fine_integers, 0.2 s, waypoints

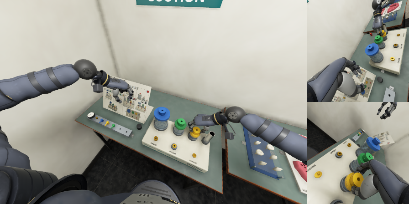R 463 -180 913, 0 0 -100, 19 98 0, 33, tips 14 23 124, 24 71 125, 6 71 125, -10 43 56, -22 42 51. L 479 240 1080, 0 0 -100, -64 77 0, 34, tips 15 -22 125, 24 -71 125, 7 -71 126, -10 -41 65, -21 -39 60. Base. Camera 128 16 1472, 67 13 -73, 19 -98 0
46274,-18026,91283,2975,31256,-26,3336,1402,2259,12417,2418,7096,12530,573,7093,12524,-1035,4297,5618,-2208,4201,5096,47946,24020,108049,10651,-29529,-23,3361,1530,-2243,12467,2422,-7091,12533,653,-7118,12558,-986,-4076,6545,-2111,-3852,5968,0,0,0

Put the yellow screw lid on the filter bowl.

46105,-18120,90685,9294,30045,-67,1845,1720,4810,11662,2231,5832,12224,566,5792,12118,-1069,4245,5600,-2169,4201,5085,47982,23980,108031,10654,-29530,-37,3352,1543,-2237,12468,2420,-7097,12531,650,-7124,12554,-990,-4038,6481,-2081,-3857,5974,1,0,-6
